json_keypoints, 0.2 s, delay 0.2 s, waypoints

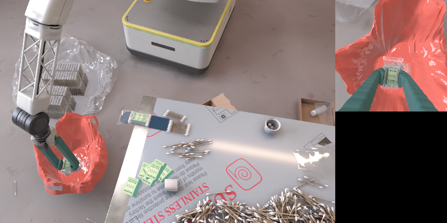R 1082 -175 71, -1 0 -100, -35 93 0, 43. Camera 1395 470 1353, -50 -21 -84, -38 93 -1
{"arm": {"points": [1082.8, -174.9, 191.0, 1093.1, -204.4, 71.0, 1070.7, -145.5, 71.1]}}

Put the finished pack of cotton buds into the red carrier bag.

{"arm": {"points": [1081.3, -175.1, 172.0, 1091.7, -203.9, 51.9, 1070.5, -145.6, 52.1]}}
